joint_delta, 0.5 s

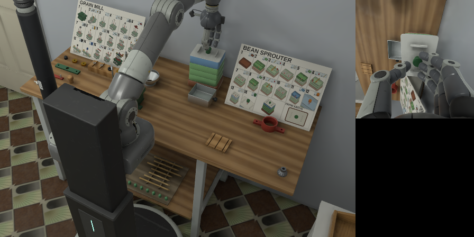R joints 1 53 1 52 -29 93 -35, 769 -14 250, -5 -1 -100, 99 11 -5, 19, tips 0 -22 176, 30 19 178, 0 20 178, -30 20 178. Torso joints 817. Base. Camera -669 -621 1282, 63 33 -70, 48 -87 2

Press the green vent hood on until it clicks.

R498504499501499498502483t500509500i500489500m500491500r500491500 B500500500
